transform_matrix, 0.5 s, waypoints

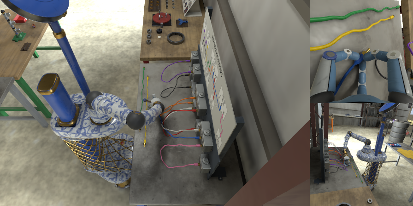R 401 216 11, -17 72 -67, 76 53 37, 11, tips 0 -14 131, 12 7 128, -10 9 132. Base. Camera 475 -745 1305, -4 59 -81, 100 3 -3
matrix: -0.620 0.765 -0.173 0.401 0.449 0.528 0.721 0.216 0.643 0.370 -0.671 0.011; gripper: 0.011; thumb: 0.000 -0.014 0.131; index: 0.012 0.007 0.128; middle: -0.010 0.009 0.132
base: 0.000 0.000 0.000

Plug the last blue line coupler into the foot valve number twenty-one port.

matrix: -0.555 0.826 -0.096 0.396 0.444 0.392 0.806 0.215 0.704 0.405 -0.584 0.028; gripper: 0.000; thumb: 0.000 -0.012 0.130; index: 0.014 0.009 0.130; middle: -0.007 0.001 0.128
